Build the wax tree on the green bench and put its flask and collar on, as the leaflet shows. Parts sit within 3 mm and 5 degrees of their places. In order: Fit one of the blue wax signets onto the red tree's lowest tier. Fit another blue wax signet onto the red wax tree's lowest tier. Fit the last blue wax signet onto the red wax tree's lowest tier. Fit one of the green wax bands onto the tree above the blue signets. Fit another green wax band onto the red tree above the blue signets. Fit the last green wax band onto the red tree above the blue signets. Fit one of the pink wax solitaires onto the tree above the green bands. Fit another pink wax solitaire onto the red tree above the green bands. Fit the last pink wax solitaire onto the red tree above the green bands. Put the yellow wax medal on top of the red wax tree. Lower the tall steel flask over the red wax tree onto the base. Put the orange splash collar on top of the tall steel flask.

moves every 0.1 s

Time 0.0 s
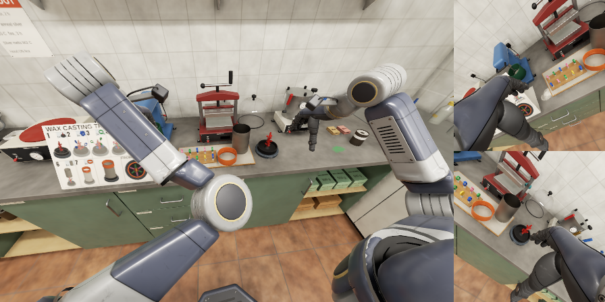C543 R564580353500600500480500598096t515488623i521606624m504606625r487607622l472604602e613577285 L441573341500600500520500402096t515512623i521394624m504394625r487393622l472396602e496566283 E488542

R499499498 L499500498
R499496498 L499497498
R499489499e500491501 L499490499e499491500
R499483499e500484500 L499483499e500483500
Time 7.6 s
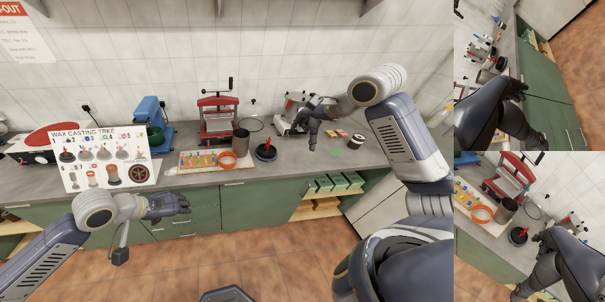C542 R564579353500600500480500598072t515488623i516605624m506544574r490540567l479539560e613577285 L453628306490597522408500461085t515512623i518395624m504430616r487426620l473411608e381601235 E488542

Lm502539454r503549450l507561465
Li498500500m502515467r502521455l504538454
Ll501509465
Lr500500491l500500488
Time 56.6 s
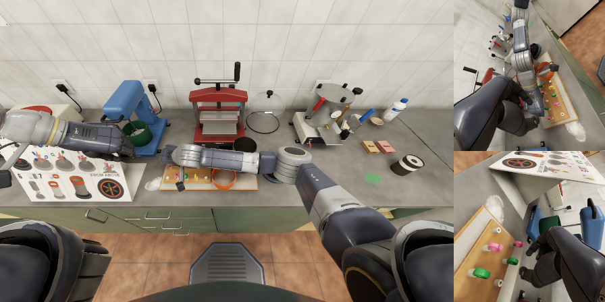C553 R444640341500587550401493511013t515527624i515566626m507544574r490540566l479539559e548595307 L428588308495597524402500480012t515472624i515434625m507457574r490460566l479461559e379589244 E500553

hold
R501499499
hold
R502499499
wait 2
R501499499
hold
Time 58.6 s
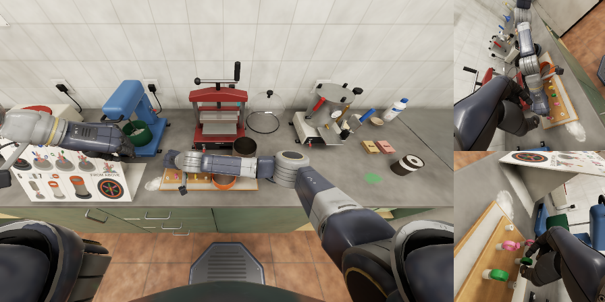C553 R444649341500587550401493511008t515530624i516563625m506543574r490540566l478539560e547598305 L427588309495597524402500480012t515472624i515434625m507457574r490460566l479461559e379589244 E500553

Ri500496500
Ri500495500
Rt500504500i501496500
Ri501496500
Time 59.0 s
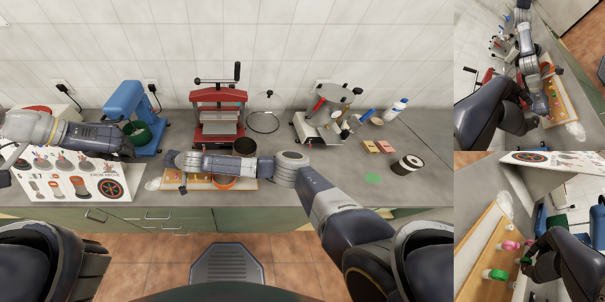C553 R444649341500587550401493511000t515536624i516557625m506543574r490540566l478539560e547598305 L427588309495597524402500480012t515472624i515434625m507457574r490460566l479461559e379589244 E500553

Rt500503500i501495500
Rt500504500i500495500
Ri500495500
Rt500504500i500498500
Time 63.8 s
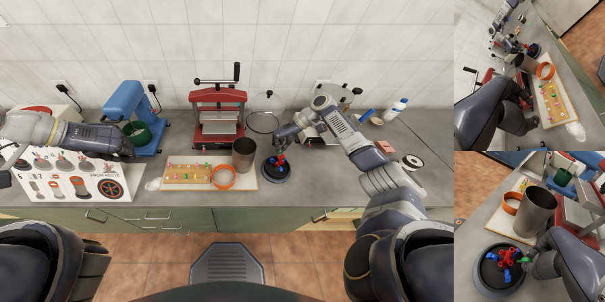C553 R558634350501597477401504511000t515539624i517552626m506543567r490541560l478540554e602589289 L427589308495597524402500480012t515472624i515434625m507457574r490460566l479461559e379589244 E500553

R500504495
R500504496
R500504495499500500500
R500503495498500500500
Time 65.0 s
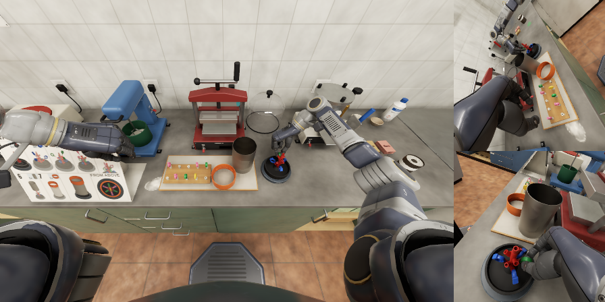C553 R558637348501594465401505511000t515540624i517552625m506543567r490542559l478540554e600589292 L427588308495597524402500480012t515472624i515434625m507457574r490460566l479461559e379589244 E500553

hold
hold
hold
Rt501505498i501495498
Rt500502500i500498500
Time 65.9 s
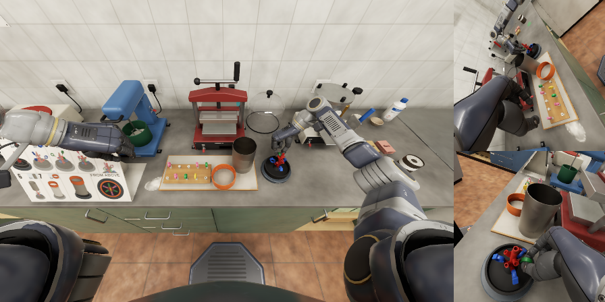C553 R558637348501594465401505511000t515537624i517554625m506543567r490542559l478540554e600589292 L427588308495597524402500480012t515472624i515434625m507457574r490460566l479461559e379589244 E500553

Rt500487500i498513500m500500502r500499503l500500502
Rt501486499i499511500r500499504l501498503
Rt500492500m500500502r500499504
Rt500499500m500500502r500499503l501499503
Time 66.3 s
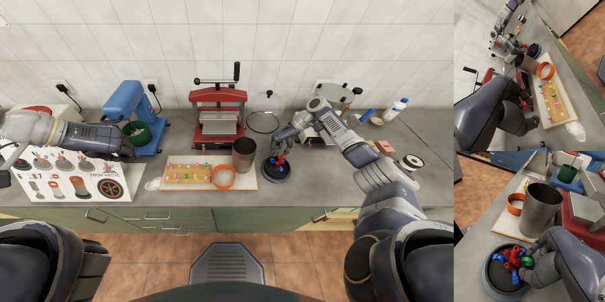C553 R558637348501594465401505511015t515524624i515565625m506543569r490541563l479539557e600589292 L427588308495597524402500480012t515472624i515434625m507457574r490460566l479461559e379589244 E500553

Rt500503500m500500502r500500502
Rt500503500m500500502r500500502
R500498499m500500502l500501501
R500491502m500500502
R500484505m500500502
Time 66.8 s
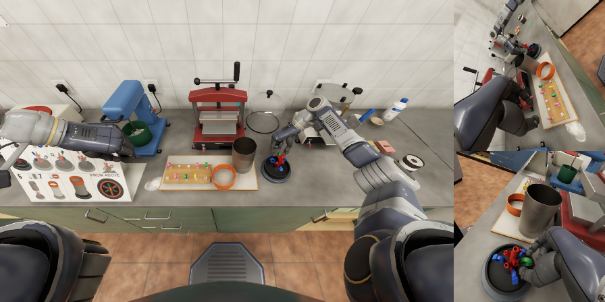C553 R558635348501594465401505511013t515527624i515566625m507543572r490541566l479539559e599588292 L427588308495597524402500480012t515472624i515434625m507457574r490460566l479461559e379589244 E500553

R500477508m500500502
R499472509
R495474507
R490479504502500500500
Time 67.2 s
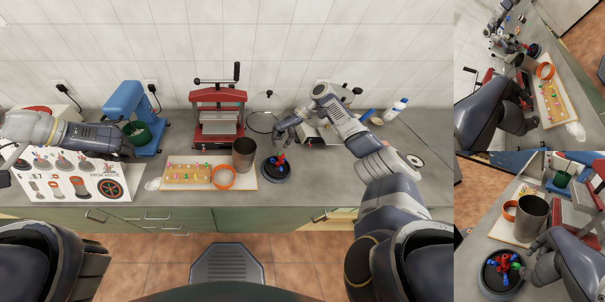C553 R557625352501594465401505511012t515527624i515566625m507543574r490541566l479539559e598583296 L427588308495597524402500480012t515472624i515434625m507457574r490460566l479461559e379589244 E500553

R485483500504500500500
R481485497505500500500e503496499
R476484495506500500500
R471482493508500500500
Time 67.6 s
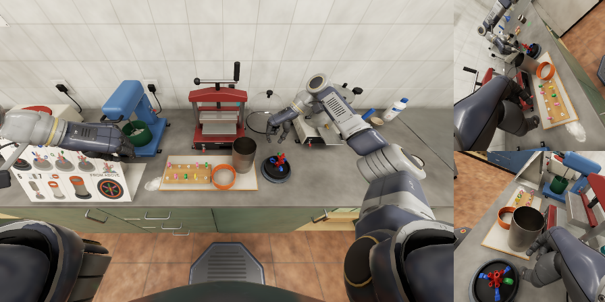C553 R548618352502596472401505511012t515527624i515566625m507543574r490541566l479539559e599581296 L427588308495597524402500480012t515472624i515434625m507457574r490460566l479461559e379589244 E500553

R465481492509500501500
R460482492510501501500
R457487492511501500500e496500503
R456493491511500500500e495500504
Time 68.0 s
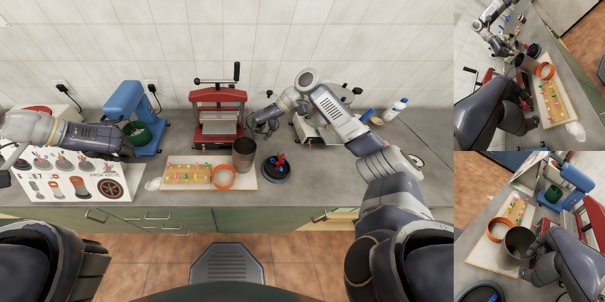C553 R531611349501599487401503512012t515527624i515566625m507543574r490541566l479539559e599582296 L427588308495597524402500480012t515472624i515434625m507457574r490460566l479461559e379589244 E500553

R452499490512500501500e491504506
R449503490513500501500e488506507
R451505490513500501500e485505509
R455507490512500501500e484505509
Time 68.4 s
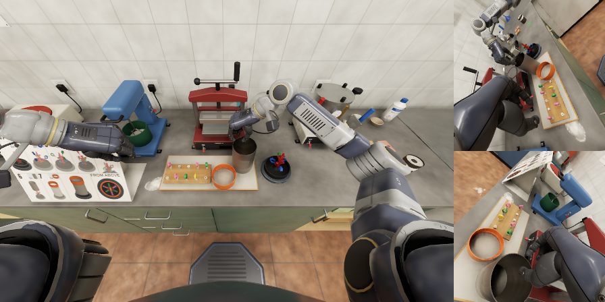C553 R509612346501600506401500512012t515527624i515566625m507543574r490541566l479539559e594583299 L427588308495597524402500480012t515472624i515434625m507457574r490460566l479461559e379589244 E500553

R458513491511500500500e484507508
R461519492510501500500e483509507
R464524492510501501500e482512505
R466526492509500501500e482513504
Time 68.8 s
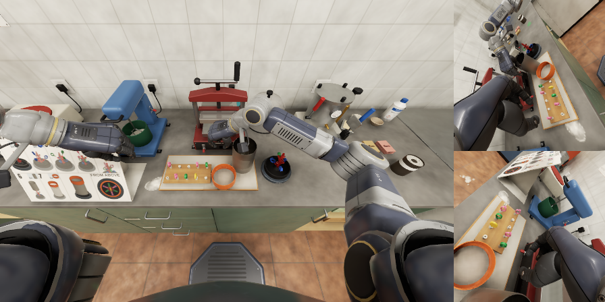C553 R491620344501598521401498513012t515527624i515566625m507543574r490541566l479539559e586587303 L427588308495597524402500480012t515472624i515434625m507457574r490460566l479461559e379589244 E500553

R469527493508500501500
R472528493508500500500
R479528494506500500500
R486528496504500501500
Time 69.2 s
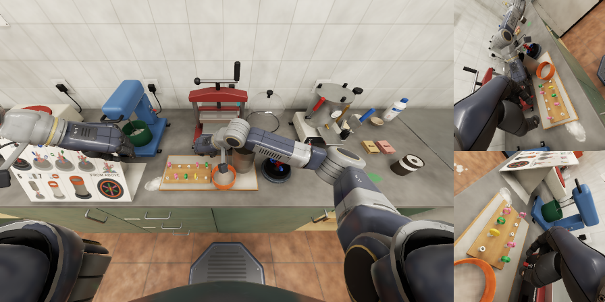C553 R478632341501595532401497512012t515527624i515566625m507543574r490541566l479539559e578593303 L427588308495597524402500480012t515472624i515434625m507457574r490460566l479461559e379589244 E500553

R494524498503500501500
R499518499
R501510499
hold
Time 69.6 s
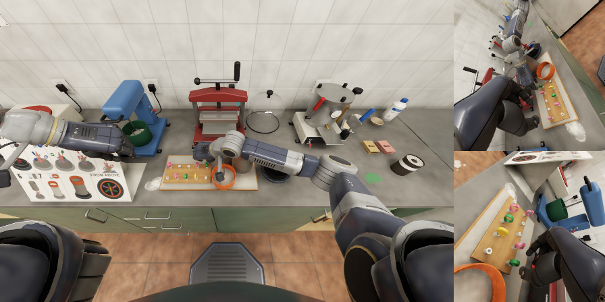C553 R476640341500594534401496512012t515527624i515566625m507543574r490541566l479539559e576598301 L427588309495597524402500480012t515472624i515434625m507457574r490460566l479461559e379589244 E500553

hold
hold
R502504499t500502500i500497500
R502509500t500505499i500494499m500500498r500500498l500500498
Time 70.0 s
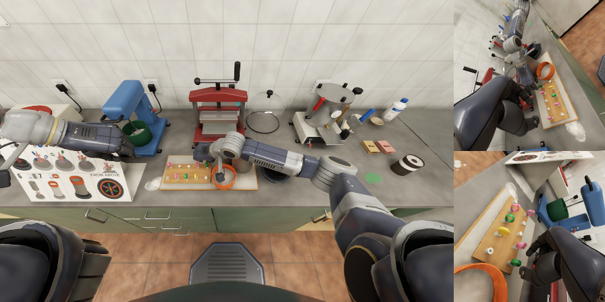C553 R476642341500594534401496512011t515528624i515565625m507543574r490541566l479539559e576598301 L427588309495597524402500480012t515472624i515434625m507457574r490460566l479461559e379589244 E500553

R502513500t500502500i500498500m500501500r499500500l500499500e500502498
R502514499t500505499i500495499m500500499r500500499l500500499
R502513499t500499500i500502500m500500502r500500501l500500501
R501510499r500500501
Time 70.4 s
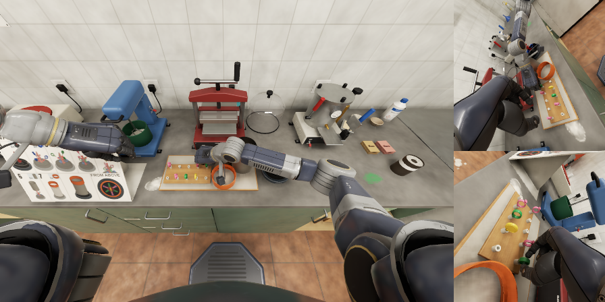C553 R476648341500594534401495512006t515531624i515562625m507543574r490540565l479539559e576600299 L427589309495597524402500480012t515472624i515434625m507457574r490460566l479461559e379589244 E500553

R501506499t500498501
hold
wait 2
Rt500505500i500498501
Rt500506500i500497501
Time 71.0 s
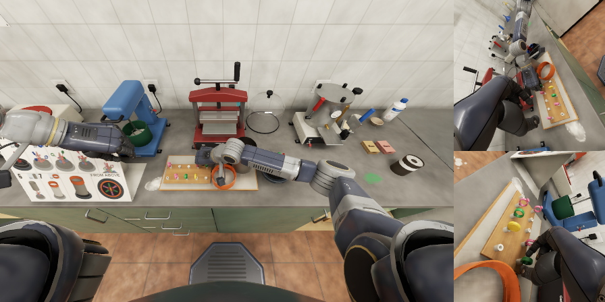C553 R476649341500594534401496512008t515531625i515564625m507543575r490540566l479539559e576601299 L427588309495597524402500480012t515472624i515434625m507457574r490460566l479461559e379589244 E500553

Rt500506500i500496500
Rt500505500i501493500
Rt500505500i501493500
Rt500505500i501494500
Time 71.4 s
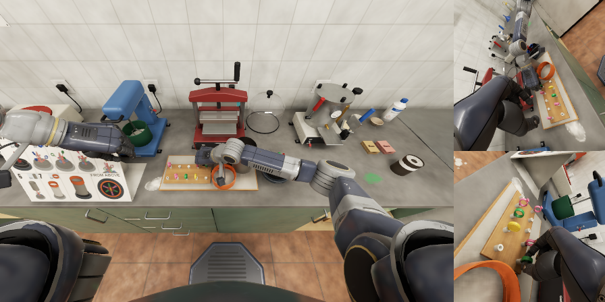C553 R476649341500594534401495512000t515538625i516557626m507543575r490540566l479539559e576601299 L427588309495597524402500480012t515472624i515434625m507457574r490460566l479461559e379589244 E500553

R501499499t500505500i501493499
R501496499t500503498i500495498m500500499
R501492499t500504498i500495498m500500497r500500498l500500498
R500489499t501506498i501494498r500500497
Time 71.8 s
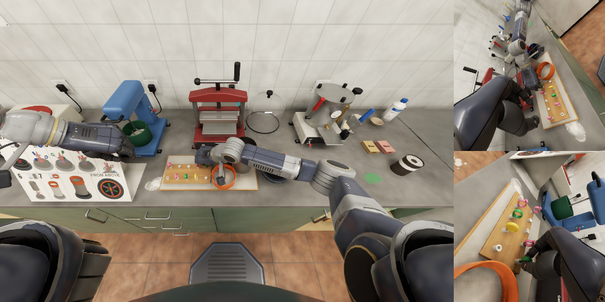C553 R476647341500594534401495512000t515540624i516553625m507543573r490540565l478539559e576601299 L427588309495597524402500480012t515472624i515434625m507457574r490460566l479461559e379589244 E500553

R501485499m500500497l501500497
R502477499500501500500m500500497r500500497
R505471499500503501500t500505499m500500497l501501498
R512466498499507503500r500501498e511490502
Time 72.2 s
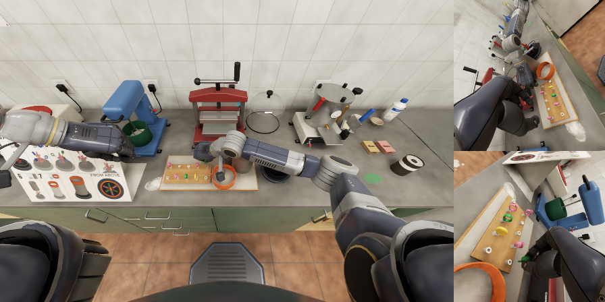C553 R477638341500594534401495514000t515540625i517553626m507543569r490540562l479539556e577598301 L427589308495597524402500480012t515472624i515434625m507457574r490460566l479461559e379589244 E500553

R521462498497511505500l500501499
R531463497496517507500
R539467496495522509500
R544468495494524510500
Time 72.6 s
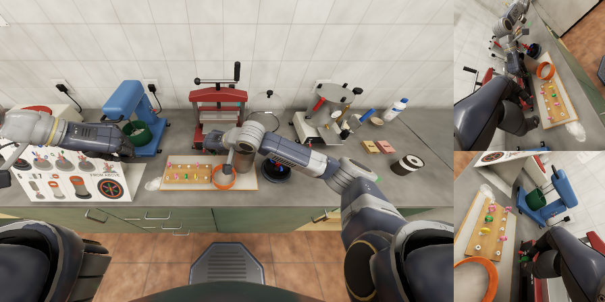C553 R489622340498596529409486538000t515540625i517553626m507543569r490541561l479540555e587597296 L427588308495597524402500480012t515472624i515434625m507457574r490460566l479461559e379589244 E500553

R547468495493526511500e526507476
R549473495493528511500e523508474
R549480495493528511500t501507498m500500499r500500499e519511472
R549488495493528511500l500500499e515515468
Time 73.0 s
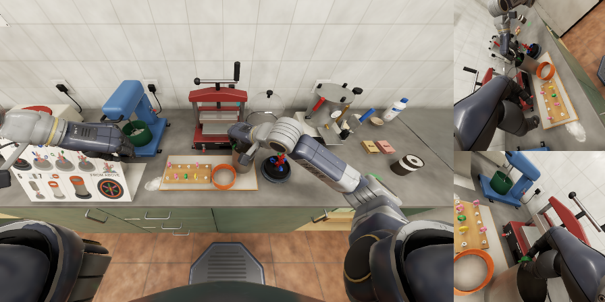C553 R510611338491597521435478573000t515540625i517553626m507543568r490541561l479540555e598602284 L427588309495597524402500480012t515472624i515434625m507457574r490460566l479461559e379589244 E500553

R549495495493528511500m500501498e511517465
R549500494493527511500
R549504494493527511500
R549507495493528511500
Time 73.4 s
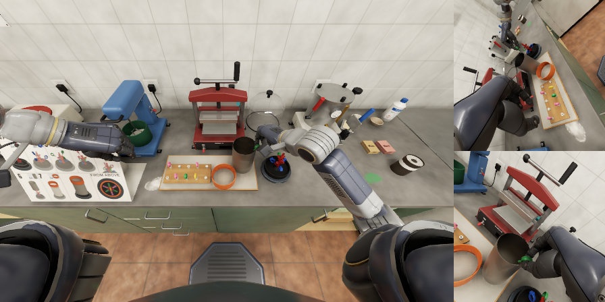C553 R531610336481597517475479595000t515541625i517553626m507544567r490541560l478540554e601611266 L427588309495597524402500480012t515472624i515434625m507457574r490460566l479461559e379589244 E500553

R549509495493528510500e496517464
R548510494493527510500e494514466
R548510494493527511500e490514469
R546512494493526511500e487514473
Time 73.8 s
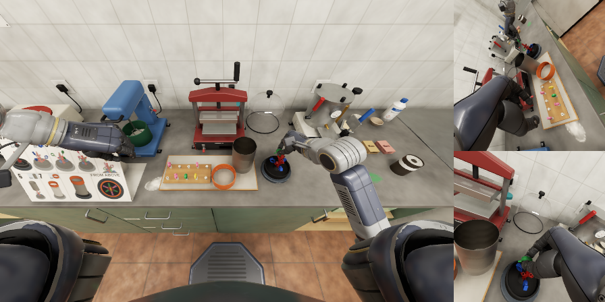C553 R552614334472594517520489597000t515541625i517553626m507544567r490541560l478540554e598619250 L427588309495597524402500480012t515472624i515434625m507457574r490460566l479461559e379589244 E500553

R543516494494524510500t501506498i501495499e485513477
R537518495495521508500e483512480
R530520496495518506500m500500501e482511484
R518524500496514505500e480511489
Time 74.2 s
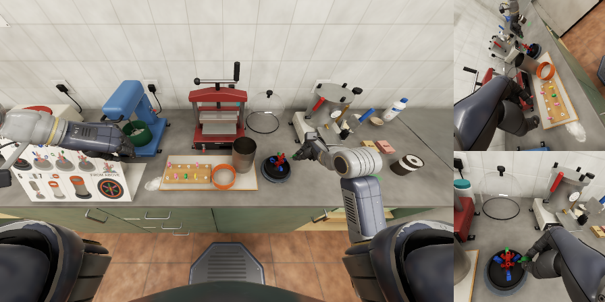C553 R568622332465592520551501586000t515541625i517554626m507544567r490541560l478540554e590624241 L427588309495597524402500480012t515472624i515434625m507457574r490460566l479461559e379589244 E500553

R507526504498510504500e480511492
R497522505499506502500l500500501e483508496
R493516505t501506498
R495508503
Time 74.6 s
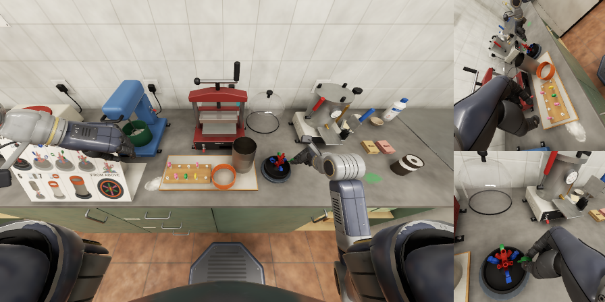C553 R569631335463591521560506580000t515540625i517554626m507544567r490541560l478540555e582628238 L427588309495597524402500480012t515472624i515434625m507457574r490460566l479461559e379589244 E500553

R498502500
R500500499500500500500
hold
hold
R500499499
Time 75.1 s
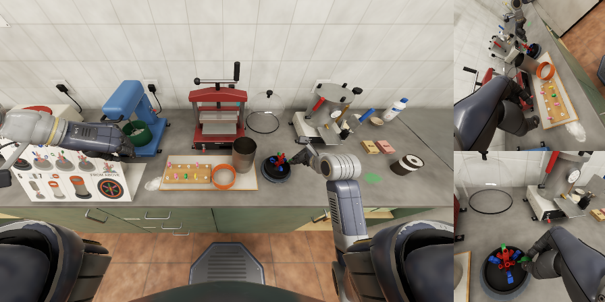C553 R568632335464591521560506580000t515540625i517553626m507544567r490541560l478540555e582628238 L427588309495597524402500480012t515472624i515434625m507457574r490460566l479461559e379589244 E500553

R499500499500500498500
R497503499501501496500
R495504499502501496500
R496503500
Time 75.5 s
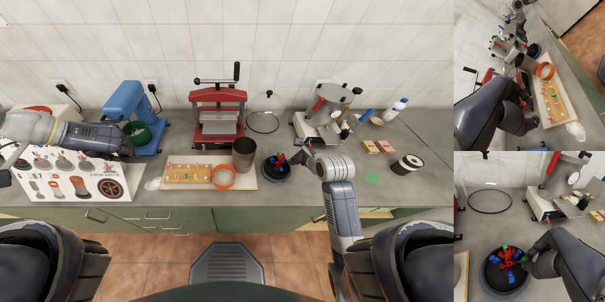C553 R567633335468592523561502579000t515540625i517553626m507544567r490541560l478540555e579629237 L427588309495597524402500480012t515472624i515434625m507457574r490460566l479461559e379589244 E500553

R497503501
R497504501500500501500
R498505501501500502500
R498504500501500502500
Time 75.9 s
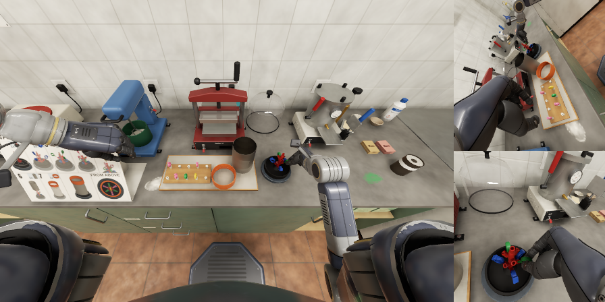C553 R565635336467591523561502579000t515540625i517553626m507544567r490541560l478540555e577630237 L427588309495597524402500480012t515472624i515434625m507457574r490460566l479461559e379589244 E500553

R498503500501500502500
R498503500502500502500
R499503499502500503500
R502502498503500506500
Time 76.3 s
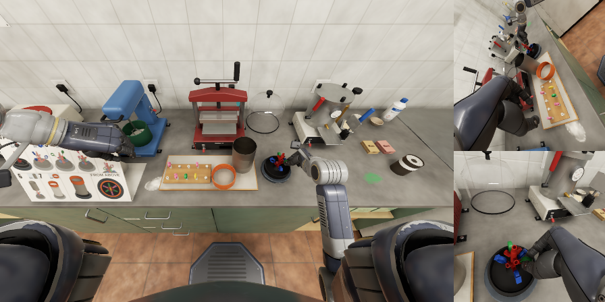C553 R565637337464590525561502579000t515540625i517554626m507544567r490541560l478540555e573631235 L427588309495597524402500480012t515472624i515434625m507457574r490460566l479461559e379589244 E500553

R502501499504500507500
R502500499503500504500
R501500499501500502500
hold
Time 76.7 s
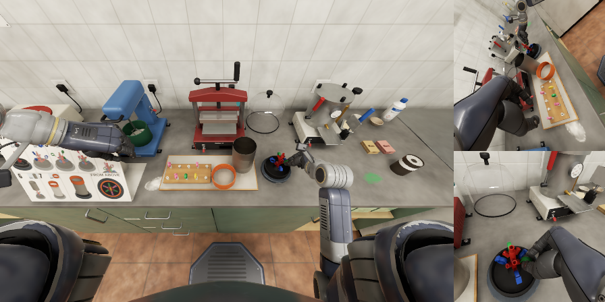C553 R565637337458586529561503580000t515540625i517553626m507544567r490541560l478540555e569632233 L427588309495597524402500480012t515472624i515434625m507457574r490460566l479461559e379589244 E500553

hold
hold
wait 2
R500501498
hold
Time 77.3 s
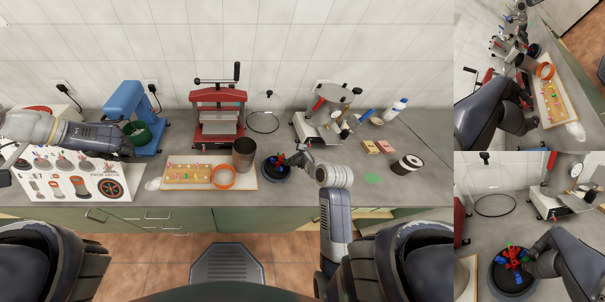C553 R565637336457586529561503579000t515540625i517553626m507544567r490541560l478540555e569632232 L427588309495597524402500480012t515472624i515434625m507457574r490460566l479461559e379589244 E500553

hold
hold
Rt501503499i500497499 Lt500498500i500501500
Rt500499500i500499500 Lt500495499i500505499m500500497r500500498l500500498
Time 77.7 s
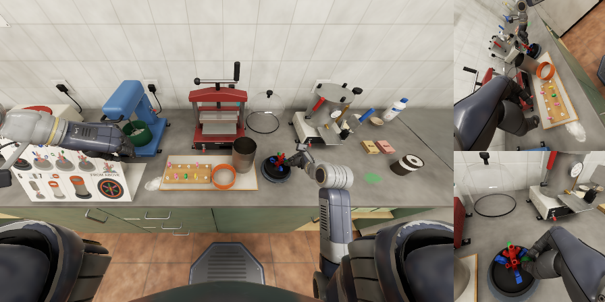C553 R565637336457586529561503579000t515540625i517554626m507544567r490541560l478540555e568632232 L427588309495597524402500480011t515471624i515434625m507457574r490460566l479461559e379589244 E500553

Rt500498500i500502500 Lt500499500i500501500m499500500r499500500l501500500
Rt500497500i500503500 Lt500496499i500504499m500500498r500500499l500500499
Rt500496500i500504500 Lt500501500i500499500m500500501r500500501l500500501
Rt500492500i499509500m500500502r500500502l500500501 Lt500497499i500503499m500500499r500500499l500500499
